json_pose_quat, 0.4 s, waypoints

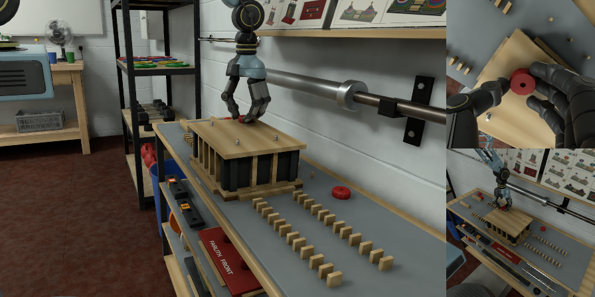R 694 38 160, 0 0 -100, 50 -87 0, 38, tips 0 -29 175, 30 21 176, 0 32 179, -30 21 176. Camera 181 -799 389, 44 83 -33, 89 -46 1
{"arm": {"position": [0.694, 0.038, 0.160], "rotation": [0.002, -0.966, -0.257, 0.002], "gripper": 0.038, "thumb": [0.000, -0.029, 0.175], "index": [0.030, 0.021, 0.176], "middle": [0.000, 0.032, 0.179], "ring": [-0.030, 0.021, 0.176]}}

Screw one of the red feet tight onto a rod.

{"arm": {"position": [0.696, 0.041, 0.159], "rotation": [0.004, -0.986, 0.167, 0.003], "gripper": 0.023, "thumb": [0.000, -0.022, 0.173], "index": [0.030, 0.022, 0.176], "middle": [0.000, 0.019, 0.176]}}
